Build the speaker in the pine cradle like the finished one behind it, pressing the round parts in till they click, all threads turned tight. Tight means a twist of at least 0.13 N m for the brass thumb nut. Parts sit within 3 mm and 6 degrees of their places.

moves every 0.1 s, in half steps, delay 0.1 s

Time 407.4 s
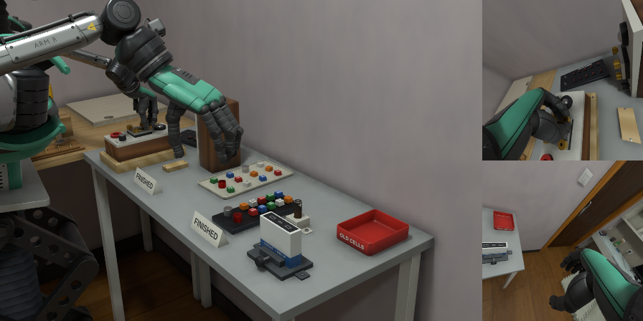C522 R488573443500600500598500480060t515509624i521584625m504584625r488585622l473587609e392543406 L431630647499600499455499411008t516466624i523442625m506443625r491460560l479461555e341560645

L497500499499598498500r500499498l500499498
L497500499499592498500
L497500499499584498500
L496500501497578499500t499489497r499499498l500499499
L497500502497578499500
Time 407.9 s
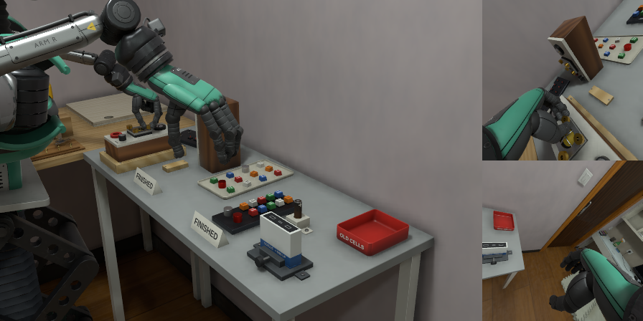C522 R488573443500600500598500480060t515509624i521584625m504584625r488585622l473587609e392543406 L431630647499600501403499475008t515465623i523442625m506442625r491459558l479460552e325560639

L498500501497578499500
L498500501497578499500
L498500501497586499500i499508497r500498499l500499499
L498498501497594499500e562498524
L498498501497600499500
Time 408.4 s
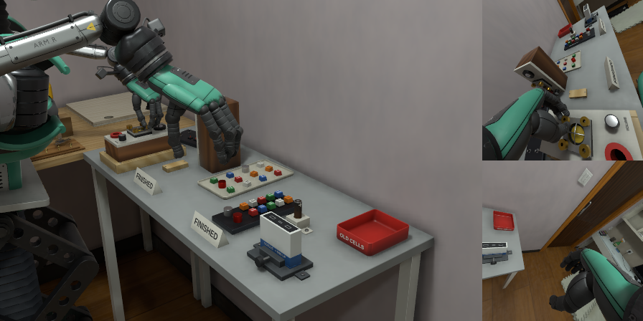C522 R487573443500600500598500480060t515509624i521584625m504584625r488585622l473587609e392543406 L431630647499600501412499548008t515465624i524443625m505442625r490458556l478458551e331560642

L499498503499606498500
L500500500499610498500e599498515
L500500500500610500500
L501498502500608500500
L500498500500608500500e596502496
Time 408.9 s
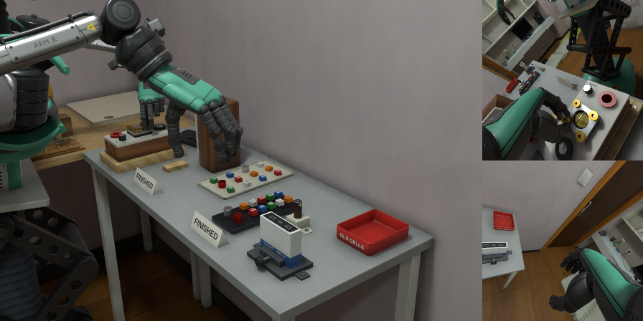C522 R487573443500600500598500480060t515509624i521584625m504584625r488585622l473587609e392543406 L431630647500600500491500600008t515466624i524443625m506442625r490457556l478458551e354560646

L500500500500608500500
L500500500501608502500t500489496i498506498e573494487
L500498500501578502500t500495499i499503500m500503499
L500498500501536502500t500499500i500499500m500499500
Lt500501500m500498500
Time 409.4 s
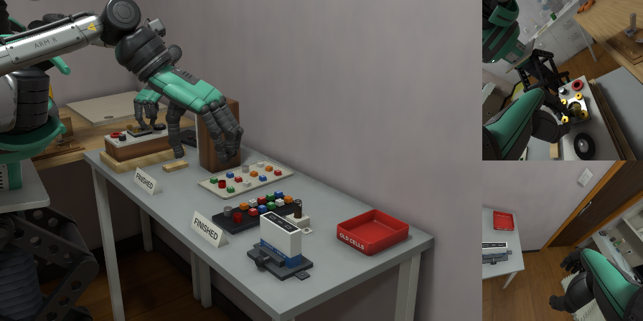C522 R488573443500600500598500480060t515509624i521584625m504584625r488585622l473587609e392543406 L431630647500600500569500573009t515467624i524443626m506442626r490457556l478458551e374559644

L500500500502500499500t500501500i500498499m500498500
Lt500502500i500498500m500497500
Lt500504500i500496500m500496500
Lt500505500i500493500m500493500r500502504l500502504
Lt500503500i500494500m500495500l500501503
